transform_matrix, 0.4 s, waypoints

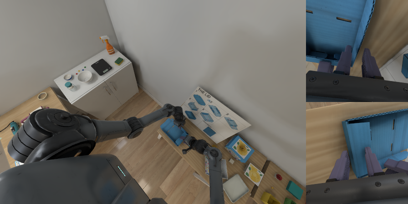R 417 -97 46, 1 36 -93, 0 93 36, 36. L 490 -13 46, -1 -43 -90, 100 -1 -1, 26. Base. Camera 202 42 936, 29 28 -92, 71 -71 0
right matrix: -1.000 0.002 0.007 0.417 0.004 0.933 0.360 -0.097 -0.006 0.360 -0.933 0.046; gripper: 0.036
left matrix: 0.005 1.000 -0.008 0.490 0.903 -0.008 -0.430 -0.013 -0.430 -0.005 -0.903 0.046; gripper: 0.026
base: 0.000 0.000 0.000

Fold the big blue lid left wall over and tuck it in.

right matrix: -1.000 0.003 0.004 0.415 0.004 0.935 0.356 -0.098 -0.003 0.356 -0.935 0.042; gripper: 0.035
left matrix: 0.005 1.000 -0.010 0.483 0.903 -0.009 -0.430 -0.012 -0.430 -0.006 -0.903 0.028; gripper: 0.000
